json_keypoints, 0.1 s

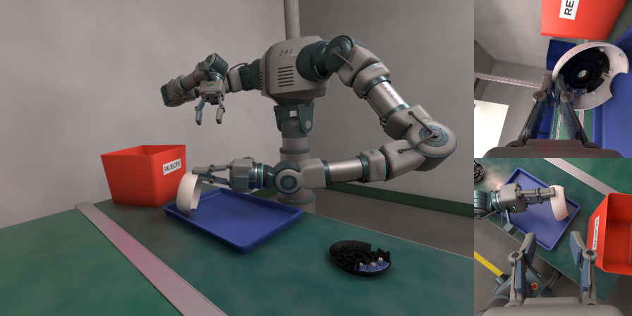R 401 22 239, 45 45 -77, 70 -71 0, 50. L 504 133 111, 75 -65 7, -2 -13 -99, 3. Camera 768 681 264, -56 -80 -19, -81 58 -6
{"right": {"points": [347.2, -31.5, 332.0, 376.5, 47.4, 239.6, 426.1, -2.5, 239.4]}, "left": {"points": [413.5, 211.1, 102.2, 503.6, 131.1, 99.7, 504.1, 134.1, 122.2]}}

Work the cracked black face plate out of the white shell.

{"right": {"points": [347.1, -31.5, 332.1, 376.4, 47.4, 239.6, 426.0, -2.6, 239.5]}, "left": {"points": [408.9, 215.6, 97.6, 499.0, 135.8, 96.4, 499.4, 138.5, 116.2]}}
